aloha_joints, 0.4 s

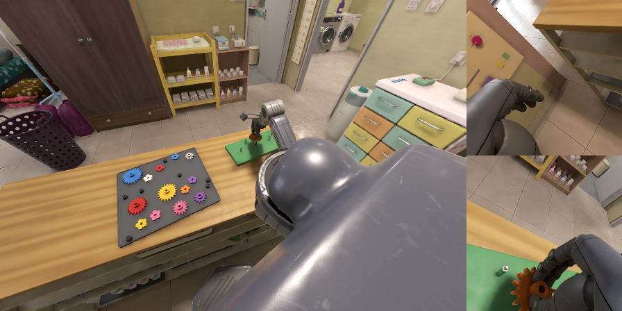R joints 91 46 -52 90 31 -80 13, 392 -602 901, 0 0 -100, 73 -68 0, 13, tips 15 32 124, 24 60 125, 6 61 125, -10 43 56, -22 41 51. L joints 106 5 -61 127 12 -92 -9, 331 410 876, 0 0 -100, -87 -50 0, 96, tips 15 12 123, 21 -106 124, 4 -106 125, -13 -107 122, -28 -104 102. Torso joints 558. Base. Head -50 48. Camera 83 -61 1418, 43 -51 -74, -76 -65 0
[1.846, 0.083, -1.059, 2.212, 0.214, -1.614, -0.162, 1.00, 0.015, 0.012, 0.123, 0.021, -0.106, 0.124, 0.004, -0.106, 0.125, -0.013, -0.107, 0.122, -0.028, -0.104, 0.102, 1.583, 0.811, -0.910, 1.566, 0.546, -1.397, 0.222, 0.14, 0.015, 0.032, 0.124, 0.024, 0.060, 0.125, 0.006, 0.061, 0.125, -0.010, 0.043, 0.056, -0.022, 0.041, 0.051, 0.558, 0.000, 0.000, 0.000, -0.865, 0.835]

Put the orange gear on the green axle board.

[1.848, 0.078, -1.059, 2.211, 0.211, -1.611, -0.167, 1.00, 0.015, 0.012, 0.123, 0.021, -0.106, 0.124, 0.004, -0.106, 0.125, -0.013, -0.107, 0.122, -0.028, -0.104, 0.102, 1.610, 0.795, -0.936, 1.535, 0.541, -1.342, 0.209, 0.00, 0.015, 0.040, 0.122, 0.023, 0.057, 0.124, 0.006, 0.056, 0.123, -0.010, 0.043, 0.056, -0.022, 0.042, 0.050, 0.559, 0.000, 0.000, 0.000, -0.865, 0.835]
